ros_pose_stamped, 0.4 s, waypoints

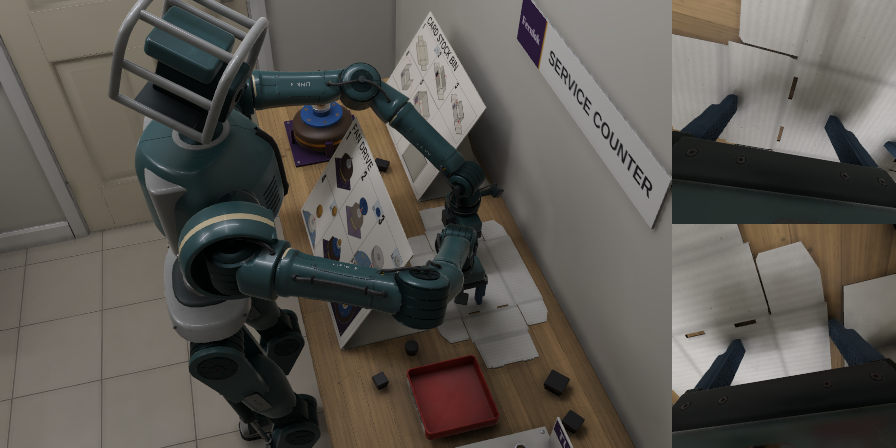R 473 -148 874, 2 -1 -100, -100 -3 -2, 104. L 541 13 875, 0 0 -100, 3 -100 0, 110. Base. Camera 104 -1014 2153, 10 67 -74, 98 -20 -5
right_pose: {position: {x: 0.4732, y: -0.1478, z: 0.8737}, orientation: {x: -0.717, y: 0.697, z: -0.008, w: 0.003}}
right_gripper: {position: 0.1043}
left_pose: {position: {x: 0.5414, y: 0.0134, z: 0.8748}, orientation: {x: 1.000, y: 0.016, z: 0.002, w: 0.000}}
left_gripper: {position: 0.1098}
base: {forward: 0.0000, left: 0.0000, turn_left: 0.000}

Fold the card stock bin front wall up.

right_pose: {position: {x: 0.4831, y: -0.1488, z: 0.8770}, orientation: {x: -0.708, y: 0.692, z: 0.096, w: -0.104}}
right_gripper: {position: 0.0956}
left_pose: {position: {x: 0.5414, y: 0.0134, z: 0.8640}, orientation: {x: 1.000, y: 0.016, z: -0.003, w: 0.002}}
left_gripper: {position: 0.1100}
base: {forward: 0.0002, left: 0.0000, turn_left: 0.000}
